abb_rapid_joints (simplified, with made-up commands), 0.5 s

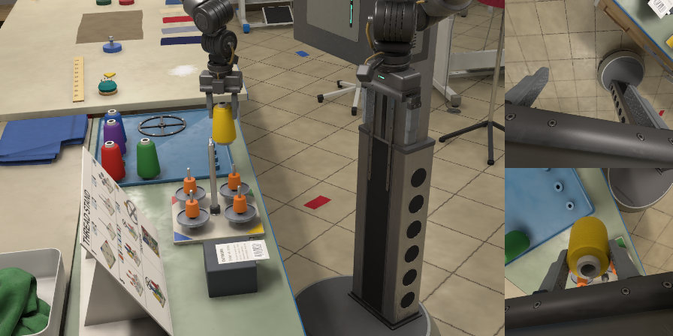R joints 95 24 -115 132 -70 -12 147, 368 -180 208, 0 -1 -100, -75 66 0, 55. L joints -14 125 11 125 -66 24 138, 368 479 412, 0 0 -100, 0 -100 0, 110. Torso joints 894. Base. Camera 1231 1393 984, -46 -76 -47, -85 53 -3
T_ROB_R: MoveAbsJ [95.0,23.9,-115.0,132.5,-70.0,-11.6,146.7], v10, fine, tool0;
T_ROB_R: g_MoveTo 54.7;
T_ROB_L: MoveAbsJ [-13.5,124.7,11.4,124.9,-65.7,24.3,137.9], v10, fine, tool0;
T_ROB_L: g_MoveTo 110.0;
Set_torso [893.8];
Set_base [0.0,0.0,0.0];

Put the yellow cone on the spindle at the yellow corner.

T_ROB_R: MoveAbsJ [96.8,6.4,-108.9,116.7,-70.7,-1.8,151.2], v300, fine, tool0;
T_ROB_R: g_MoveTo 44.9;
T_ROB_L: MoveAbsJ [-13.5,124.6,11.4,124.9,-65.7,24.3,137.9], v10, fine, tool0;
